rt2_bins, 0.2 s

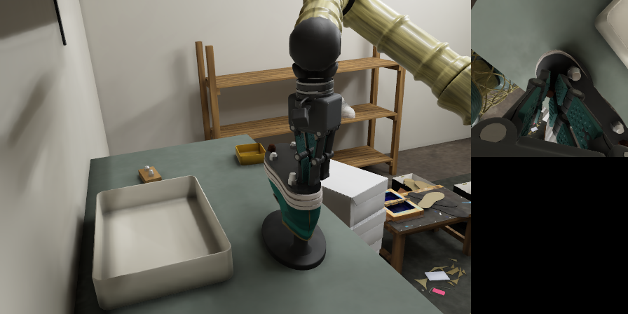R 513 -42 205, 0 -1 -100, 75 -66 1, 11. Base. Camera 581 648 517, 10 -92 -37, -99 -8 -7

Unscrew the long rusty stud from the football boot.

0 128 128 128 127 129 212 255 128 128 128
